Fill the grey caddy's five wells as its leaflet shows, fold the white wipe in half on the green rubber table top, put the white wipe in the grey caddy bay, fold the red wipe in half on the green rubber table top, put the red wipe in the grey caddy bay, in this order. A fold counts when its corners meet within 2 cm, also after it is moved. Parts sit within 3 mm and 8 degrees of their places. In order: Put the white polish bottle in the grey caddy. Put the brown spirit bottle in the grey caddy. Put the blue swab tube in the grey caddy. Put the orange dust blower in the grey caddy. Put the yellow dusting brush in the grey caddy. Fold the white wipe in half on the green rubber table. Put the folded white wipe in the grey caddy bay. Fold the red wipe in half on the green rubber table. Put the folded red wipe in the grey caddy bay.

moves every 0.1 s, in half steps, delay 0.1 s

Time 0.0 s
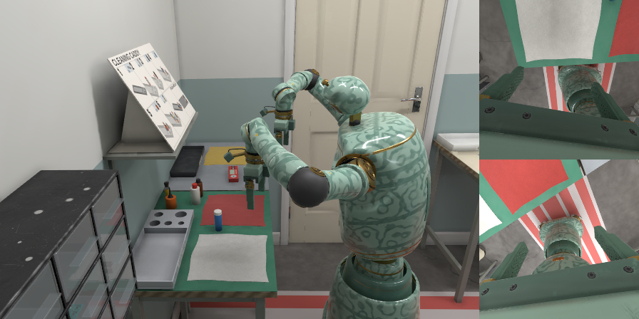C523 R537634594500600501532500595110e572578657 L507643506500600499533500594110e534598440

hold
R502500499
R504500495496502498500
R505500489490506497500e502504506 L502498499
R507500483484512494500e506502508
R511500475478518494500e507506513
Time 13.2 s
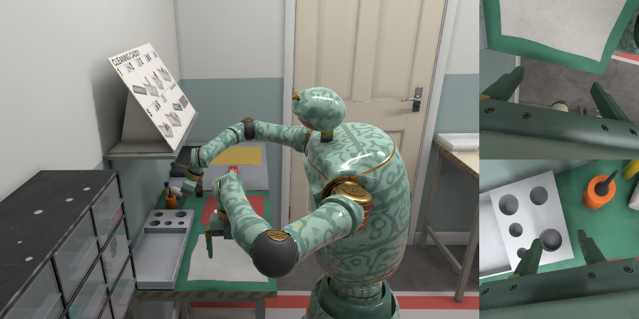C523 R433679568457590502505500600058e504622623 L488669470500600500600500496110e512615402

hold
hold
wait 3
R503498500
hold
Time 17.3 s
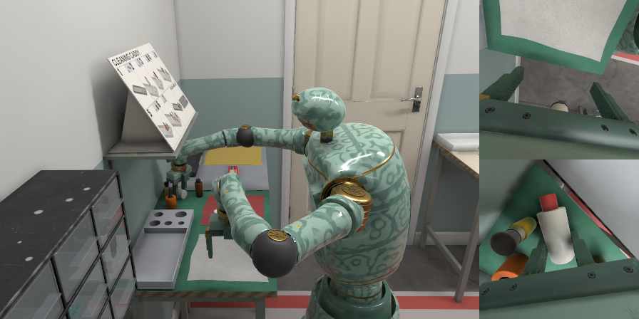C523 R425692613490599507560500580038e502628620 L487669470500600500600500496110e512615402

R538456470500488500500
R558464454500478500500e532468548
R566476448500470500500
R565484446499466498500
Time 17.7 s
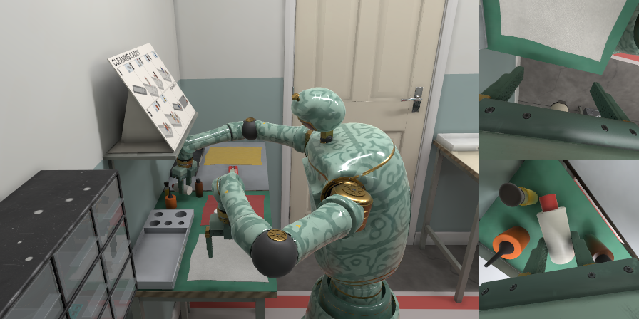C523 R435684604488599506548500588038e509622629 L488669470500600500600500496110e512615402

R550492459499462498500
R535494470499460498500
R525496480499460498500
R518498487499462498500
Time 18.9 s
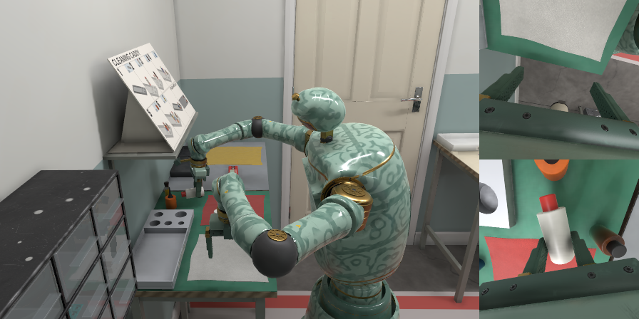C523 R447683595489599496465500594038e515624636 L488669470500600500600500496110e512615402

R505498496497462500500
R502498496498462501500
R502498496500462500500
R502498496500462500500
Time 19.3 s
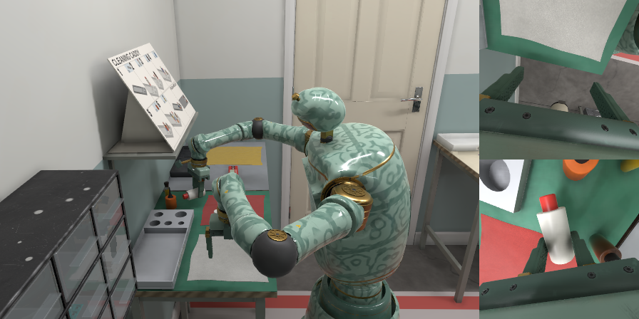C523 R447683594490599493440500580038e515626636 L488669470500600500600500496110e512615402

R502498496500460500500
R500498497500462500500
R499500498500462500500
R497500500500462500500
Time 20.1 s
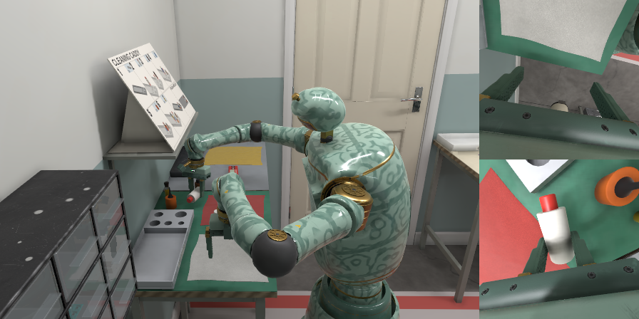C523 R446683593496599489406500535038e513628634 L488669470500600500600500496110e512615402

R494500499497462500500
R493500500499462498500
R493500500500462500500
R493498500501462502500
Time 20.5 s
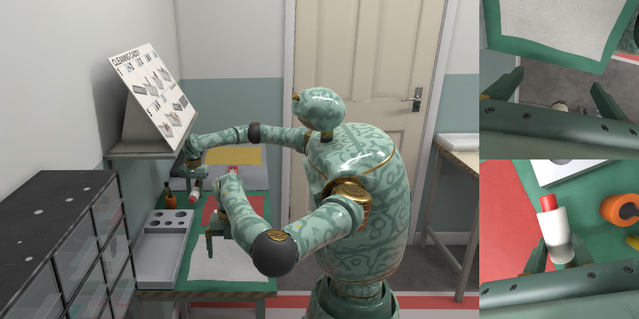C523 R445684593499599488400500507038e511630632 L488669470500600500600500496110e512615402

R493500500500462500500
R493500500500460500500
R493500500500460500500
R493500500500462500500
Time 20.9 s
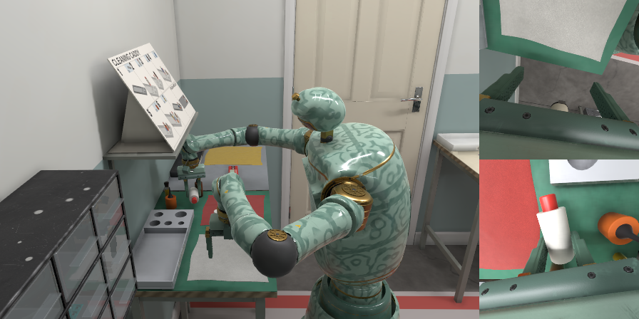C523 R443684593503599488403500478038e509631629 L488669470500600500600500496110e512615402

R493500500500462500500
R493500500500462500500
R494502502500462500500
R494504499500462500500
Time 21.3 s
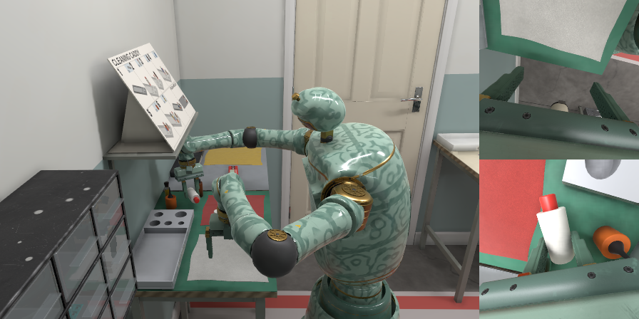C523 R441685593506599490413500451038e506633625 L488669470500600500600500496110e512615402

R496508501500462500500
R496512501500462500500
R496516501500462500500
R496518501498462501500
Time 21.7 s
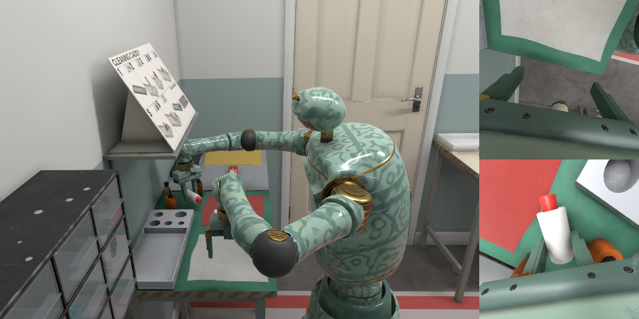C523 R440687593509599492430500429038e504635622 L488669470500600500600500496110e512615402

R498518501498466501500
R498518501500474500500
R500518500500484500500
R500518500500492500500
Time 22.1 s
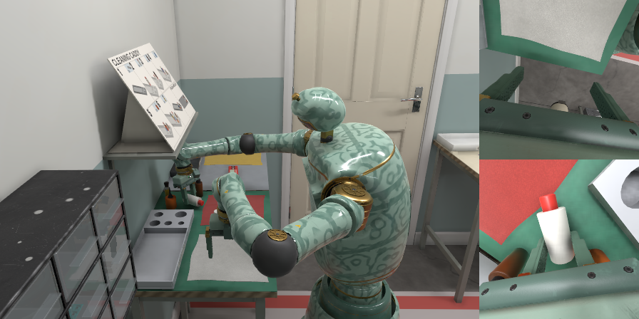C523 R439692593510599493445500416038e504638620 L488669470500600500600500496110e512615402

hold
R502502499
hold
hold
R500500500499500498524
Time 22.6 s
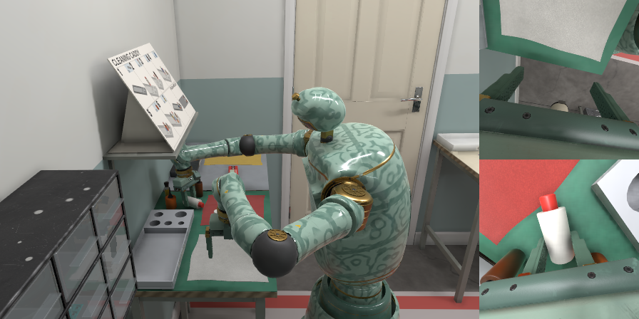C523 R439693593510599494446500416038e504639619 L488669470500600500600500496110e512615402

hold
hold
R503498500
R504498499504500505500
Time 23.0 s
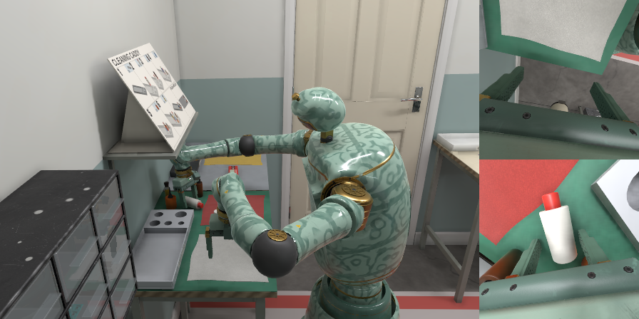C523 R439693593511599493446500416062e503639619 L488669470500600500600500496110e512615402

R508498497508500511500e514496522
R511500495512500521500e520494535
R514498492517500527500e529500541
R516498491519500530500
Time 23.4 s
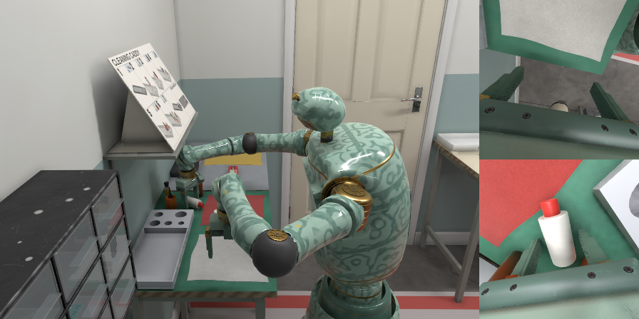C523 R441693592497600502446500416062e508638626 L488669470500600500600500496110e512615402

R513496491522498534500
R510496493522498534500
R509498496520500535500
R506498498520500535500
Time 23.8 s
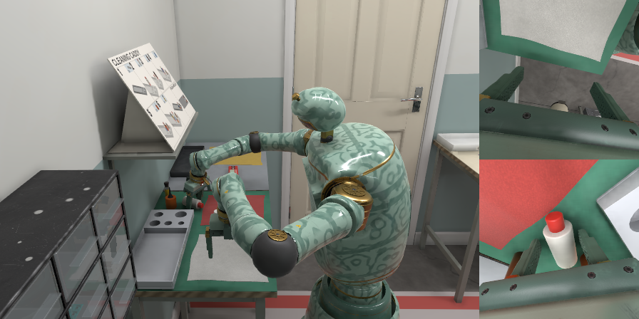C523 R443693591473595517446500416062e512640631 L488669470500600500600500496110e512615402

R503498498522500534500
R499496498521500532500
R497498502522500534500
R495498504522500534500
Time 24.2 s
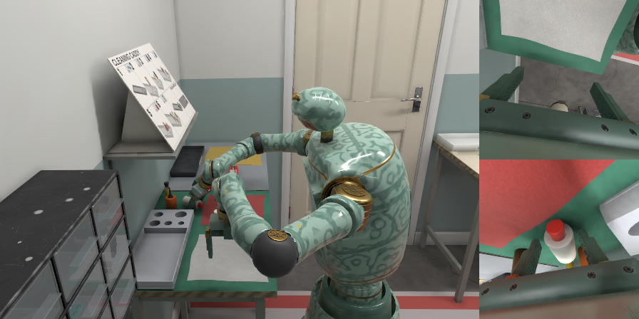C523 R443693591451581531446500416062e514642632 L488669470500600500600500496110e512615402

R495498504522498534500
R495498504522498534500
R495494504522500534500
R497496502518500529500
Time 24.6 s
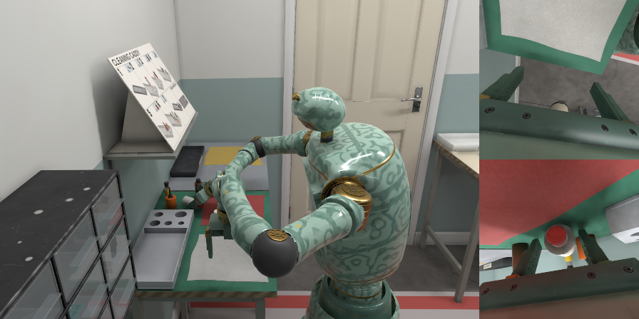C523 R442692592433561542446500416062e515647631 L488669470500600500600500496110e512615402

R497496502514500522500
R498498501511500515500
hold
R500500500501500502500
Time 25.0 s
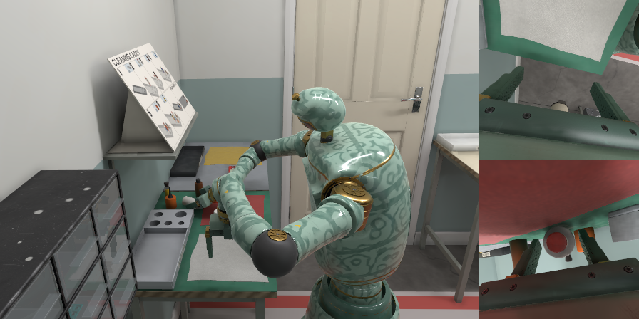C523 R441692592427550547446500416062e515650630 L488669470500600500600500496110e512615402

hold
hold
R503498500500500500472
hold
hold
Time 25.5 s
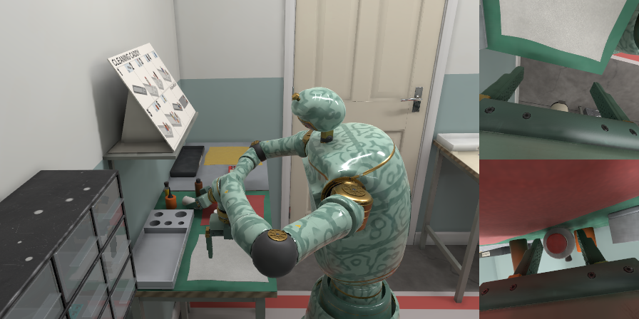C523 R442692592427550546446500416039e515650630 L488669470500600500600500496110e512615402

hold
R500486500497502500500
R500466500494506502495
R500450497486514505500
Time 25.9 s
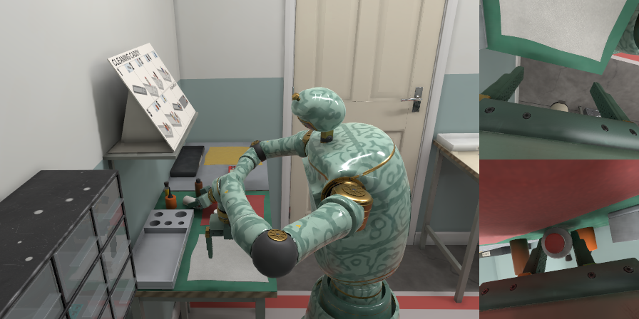C523 R441690592427551547446499416038e515649630 L488669470500600500600500496110e512615402

R500450493480520507500e487490492
R499460488477526509500
R498472487474528509500
R499480488473528510500
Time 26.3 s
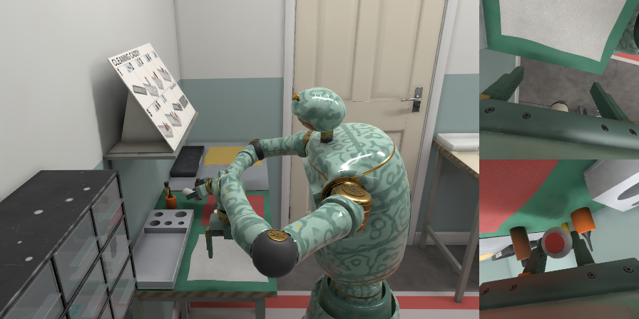C523 R441681590432554550434484427038e512649627 L488669470500600500600500496110e512615402

R498484487473528510500
R499486486474528509500
R498488484474528509500
R498488484474526511500
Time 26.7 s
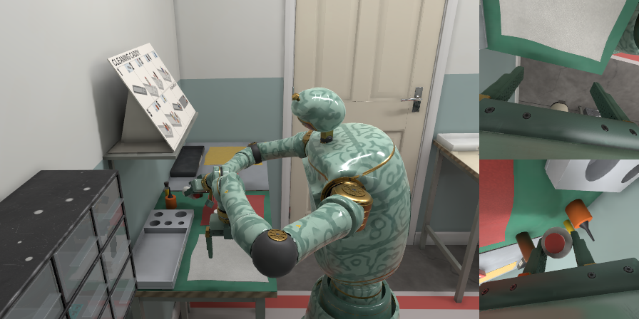C523 R441678588439561551422467447038e510651623 L488669470500600500600500496110e512615402

R497486485474526511500
R498486484474528509500
R497488482471528508500
R494488482473528510500
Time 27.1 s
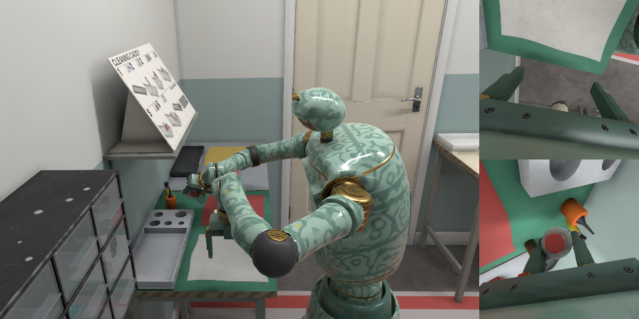C523 R441676584446567550416453472038e507652618 L488669470500600500600500496110e512615402

R493488483474526509500e486490483
R493490480473528510500e486488483
R493492480473528510500
R490492480473526510500
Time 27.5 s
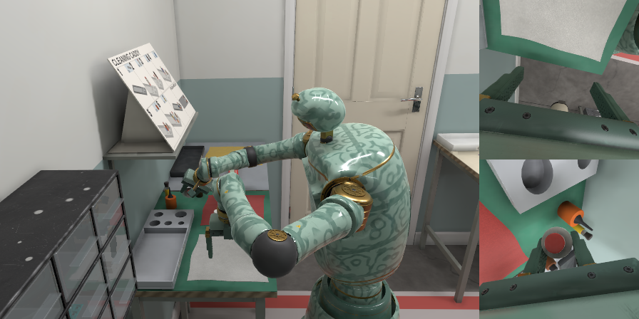C523 R439675580451574546417445500038e504650614 L488669470500600500600500496110e512615402

R488492479473526510500
R486492478474526509500
R486494478474528509500
R485494476473528510500
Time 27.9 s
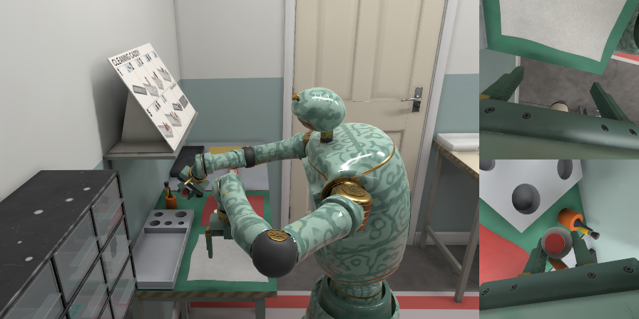C523 R436673576455580541423442527038e502649610 L488669470500600500600500496110e512615402

R482494476473528510500
R480496475473526510500
R479496474473526510500
R479498474473526510500
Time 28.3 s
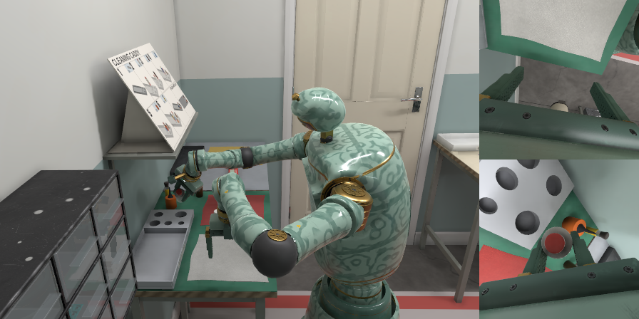C523 R432673570457584533435446554038e500648606 L488669470500600500600500496110e512615402

R477496475473528510500
R477498472473528510500
R476498473473528510500
R476500473473526510500
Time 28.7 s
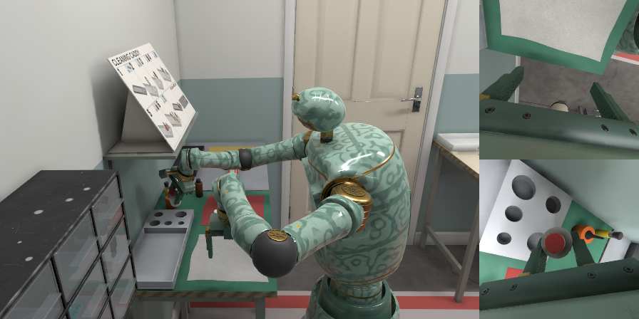C523 R427673564458588524451456575038e498648601 L488669470500600500600500496110e512615402

R475498471473526510500
R475500471473526510500
R473500473473528510500
R473502473473528510500
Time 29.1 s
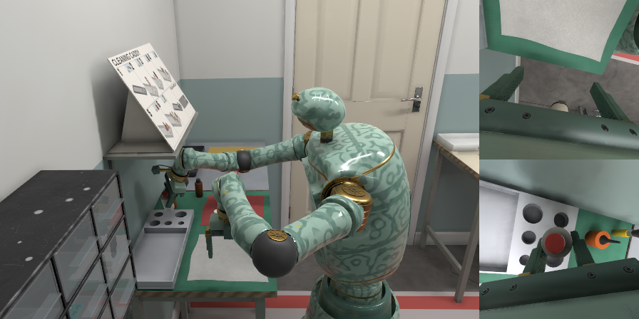C523 R420673558456589514473473592038e497648596 L488669470500600500600500496110e512615402

R471502469473526510500
R469504471473526510500
R469506471473526510500
R472506475477524509500
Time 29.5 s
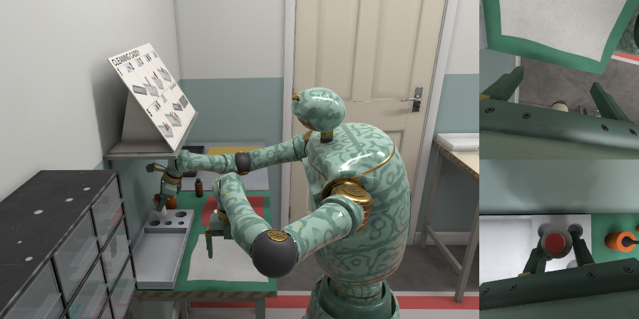C523 R414674552453588506491489599038e496648590 L488669470500600500600500496110e512615402

R479504481483518507500
R486502488489512505500
R495500494
hold
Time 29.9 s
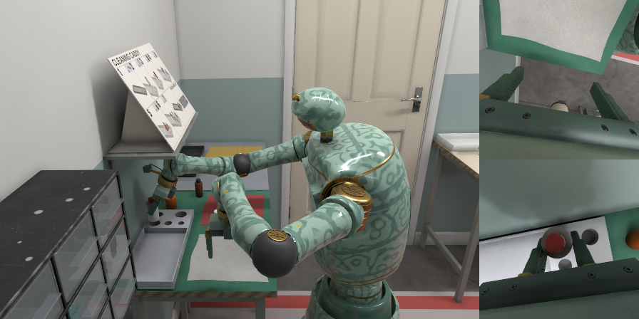C523 R410675549450587502503500600038e495648588 L488669470500600500600500496110e512615402

hold
hold
R504510499
R507522500
R506530501
